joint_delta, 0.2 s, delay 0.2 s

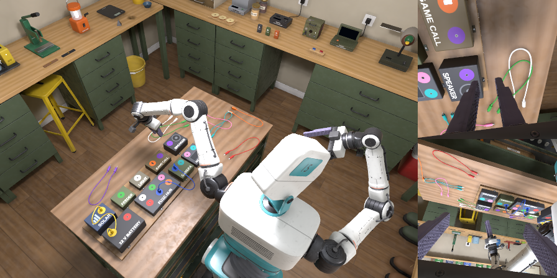R joints 85 20 -33 94 111 -96 -17, 382 21 381, -15 78 -61, -98 -19 0, 128. L joints 145 36 92 82 58 72 70, 213 714 149, 34 1 -94, -4 100 0, 28. Torso joints 359. Base. Camera -456 -76 1325, 52 36 -77, 58 -82 1

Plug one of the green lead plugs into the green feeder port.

L506682591267457582365500
